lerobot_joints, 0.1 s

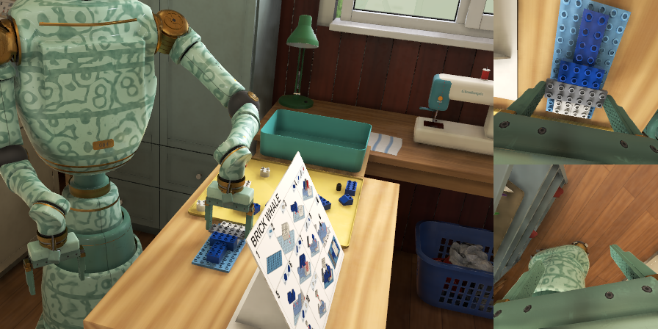R joints 3 -1 -6 96 36 -114 43, 357 -204 713, 0 0 -100, 0 -100 0, 110. L joints 55 30 -62 80 89 -107 26, 507 198 838, 0 0 -100, -77 -64 0, 95. Torso joints 367. Base. Camera 1485 -445 1579, -74 52 -43, 54 84 7
{"right_j1.pos": 3.0, "right_j2.pos": -1.3, "right_j3.pos": -5.6, "right_j4.pos": 95.7, "right_j5.pos": 36.1, "right_j6.pos": -114.1, "right_j7.pos": 43.1, "right_grip.pos": 100, "left_j1.pos": 54.7, "left_j2.pos": 29.8, "left_j3.pos": -62.3, "left_j4.pos": 80.5, "left_j5.pos": 89.1, "left_j6.pos": -106.9, "left_j7.pos": 26.0, "left_grip.pos": 86, "t1.pos": 367.0, "forward.pos": 0.0, "left.pos": 0.0, "turn_left.pos": 0.0}

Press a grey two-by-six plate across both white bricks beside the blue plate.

{"right_j1.pos": 3.0, "right_j2.pos": -1.4, "right_j3.pos": -5.6, "right_j4.pos": 95.8, "right_j5.pos": 36.2, "right_j6.pos": -114.3, "right_j7.pos": 43.1, "right_grip.pos": 100, "left_j1.pos": 54.8, "left_j2.pos": 29.9, "left_j3.pos": -62.4, "left_j4.pos": 80.9, "left_j5.pos": 89.4, "left_j6.pos": -107.3, "left_j7.pos": 26.5, "left_grip.pos": 77, "t1.pos": 366.9, "forward.pos": 0.0, "left.pos": 0.0, "turn_left.pos": 0.0}
